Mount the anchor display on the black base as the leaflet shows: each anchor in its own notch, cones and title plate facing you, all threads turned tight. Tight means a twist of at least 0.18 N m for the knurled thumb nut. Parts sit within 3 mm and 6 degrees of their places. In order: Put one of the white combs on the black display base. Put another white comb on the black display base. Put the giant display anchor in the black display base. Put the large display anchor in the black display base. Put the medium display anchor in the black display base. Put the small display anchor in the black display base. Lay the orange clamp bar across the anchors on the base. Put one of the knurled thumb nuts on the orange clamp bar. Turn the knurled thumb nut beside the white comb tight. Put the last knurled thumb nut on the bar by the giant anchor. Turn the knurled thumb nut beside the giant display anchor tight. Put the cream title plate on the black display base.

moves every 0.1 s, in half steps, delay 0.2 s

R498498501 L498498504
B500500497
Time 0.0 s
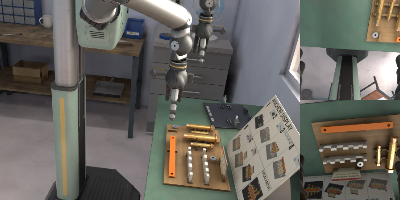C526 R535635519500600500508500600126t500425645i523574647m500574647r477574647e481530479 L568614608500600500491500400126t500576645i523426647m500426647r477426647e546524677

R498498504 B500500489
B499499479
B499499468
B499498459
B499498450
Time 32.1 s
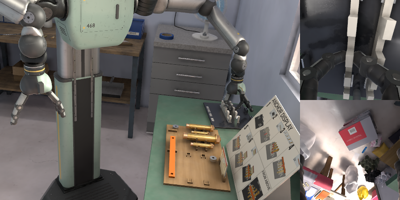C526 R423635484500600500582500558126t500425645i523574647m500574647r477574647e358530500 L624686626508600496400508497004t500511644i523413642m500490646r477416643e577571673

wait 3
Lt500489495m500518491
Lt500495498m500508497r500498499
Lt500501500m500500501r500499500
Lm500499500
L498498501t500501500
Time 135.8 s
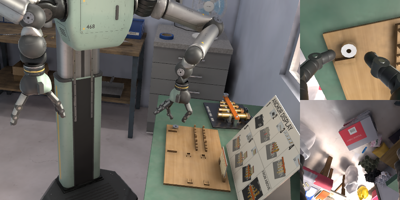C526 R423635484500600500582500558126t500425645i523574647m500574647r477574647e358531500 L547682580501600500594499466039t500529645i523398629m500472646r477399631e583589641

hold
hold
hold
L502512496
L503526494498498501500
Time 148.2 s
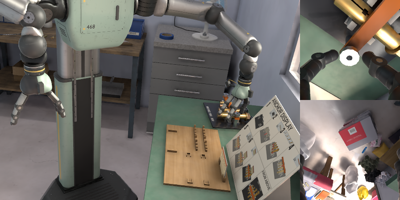C526 R423635484500600500582500558126t500425645i523574647m500574647r477574647e358531500 L620676595501600500574499567032t500526645i523398629m500476646r477402633e584576653

L498498501500390500500r500498498
L498498501499390498500
L498498501499388498500r500496497
L498498501500388500500e499498498
L497498502500390500500
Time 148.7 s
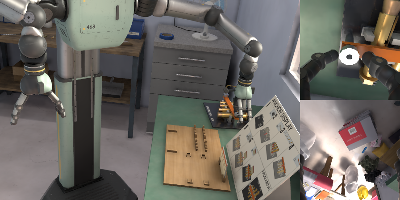C526 R423635484500600500582500558126t500425645i523574647m500574647r477574647e358531500 L620677595500600500478500598032t500526645i523397629m500476646r477405635e584578653

L497498499499390498500r500496496
L498500501500390500500r500496496
L498500501498398501500
L498500501500438500500r500497498
L499500503500478500500
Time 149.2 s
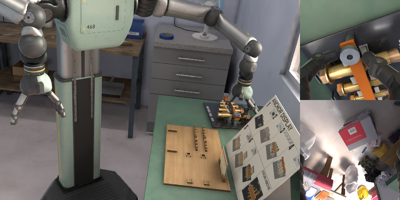C526 R423635484500600500582500558126t500425645i523574647m500574647r477574647e358531500 L620677595500600500404500528032t500526645i523397629m500476646r477401633e584579653

L498498501r500496496
Lr500498498
Lt500497500m500501500
Lt500494500m500505500
hold
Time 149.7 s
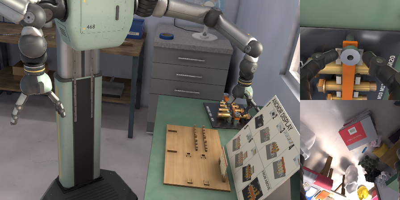C526 R423635484500600500582500558126t500425645i523574647m500574647r477574647e358531500 L620677595500600500400500500032t500526645i523397629m500476646r477398630e583580654

Lt500494500m500505500
Lt500497500m500505500
Lt500498499m500502499
Lt500494498i500503503m500508497r500503502
Lt500490496i500506505m500514494r500506505
L498498501499508498500t500488496i500506505m500516494r500506505
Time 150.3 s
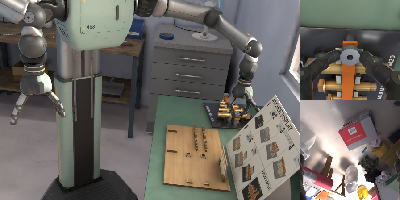C526 R423635484500600500582500558126t500425645i523574647m500574647r477574647e358531500 L620677595500600500400500500023t500521646i523397629m500481647r477398629e583580654

L498498501499548498500i500506505r500506505
L498498501500590500500i500506505r500506505
L498498501502606499500i500506505r500507505
L497498502502610499500i500507505r500507504
L497498502500612500500i500504503r500507504e502490496
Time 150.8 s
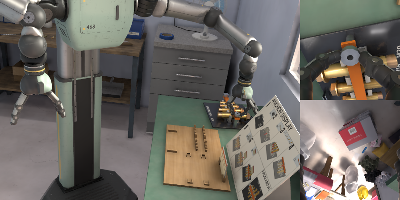C526 R423635484500600500582500558126t500425645i523574647m500574647r477574647e358531500 L620677595500600500406500535021t500520645i523404635m500482646r477406636e583580654

L497498502500612500500r500507504
L497498502500610500500i500501501r500507504
L497498502500612500500r500507504
L497498502500612500500
L497498502502612499500
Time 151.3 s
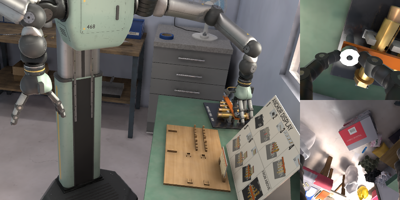C526 R423635484500600500582500558126t500425645i523574647m500574647r477574647e358531500 L620677595501600500484501599020t500520645i523410640m500481646r477416642e584578654

L498498504502612499500e504492491
L498498504503612501500
L496498505500610500500
L496500505500610500500
L496500505502610499500
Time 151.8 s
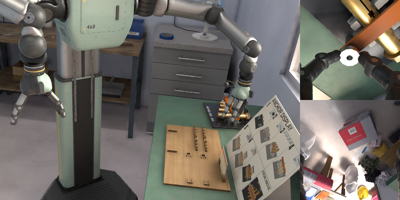C526 R423635484500600500582500558126t500425645i523574647m500574647r477574647e358531500 L620677595501600500579500561020t500520645i523411640m500481646r477421645e584576653

L498498504502612499500
L498498504502612499500e501490495
L499500505500612500500
L499500505500610500500
L499500505502612499500
